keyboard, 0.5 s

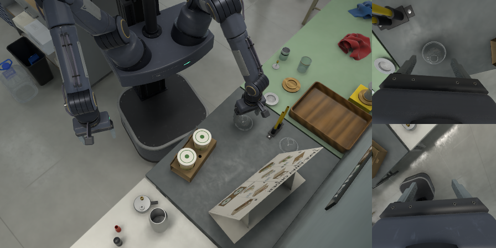R -294 1011 519, 0 100 0, -97 0 -26, 90. L 263 1179 709, 0 100 0, -92 0 -38, 90. Base. Camera 1911, 1 87 49, 100 -1 0

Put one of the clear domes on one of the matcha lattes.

L> a1 f39 w1
